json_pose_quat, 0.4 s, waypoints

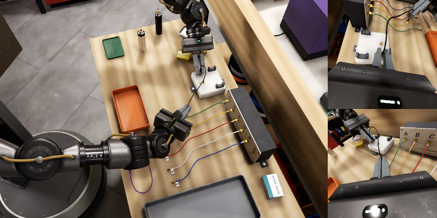R 648 241 879, 19 92 -34, 98 -21 0, 1. L 640 426 857, 39 -71 -59, -88 -48 0, 8. Camera 770 -270 1758, -19 47 -86, 94 35 -1
{"right": {"position": [0.648, 0.241, 0.879], "rotation": [0.361, -0.636, -0.516, -0.446], "gripper": 0.001}, "left": {"position": [0.640, 0.426, 0.857], "rotation": [0.231, 0.767, -0.452, 0.392], "gripper": 0.008}}

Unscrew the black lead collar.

{"right": {"rotation": [0.360, -0.636, -0.516, -0.447], "gripper": 0.000}, "left": {"position": [0.640, 0.426, 0.858], "rotation": [0.150, 0.841, -0.294, 0.429], "gripper": 0.000}}
